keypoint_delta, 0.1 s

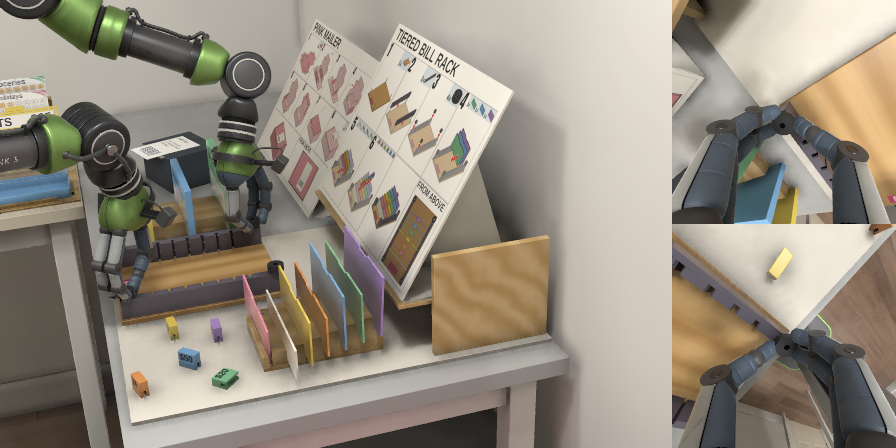R -332 628 1217, -10 97 -21, -42 -23 -88, 13, tips 0 -15 144, 12 15 146, -12 14 146. L -169 629 1439, 10 97 20, -42 22 -88, 14, tips 0 17 145, 12 -12 146, -12 -14 146. Base. Camera 691, -2 41 91, 100 5 0

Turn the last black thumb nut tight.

R500499500501502503497499495t500498500i500502500m500502500 L500499500498502496502500504t500502500i500498500m500498500 B500500500
